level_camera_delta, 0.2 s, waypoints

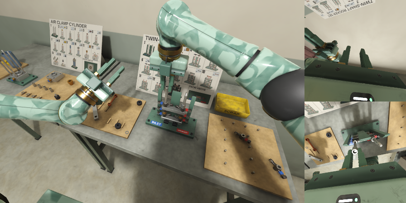R 53 311 369, 1 100 0, 93 -1 -36, 16. L -122 245 402, 63 -37 68, -76 -50 42, 30. Base. Camera 523, 0 72 69, 100 0 0

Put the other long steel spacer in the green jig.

R500554500500500500497 L500500499501500500500 B500501500
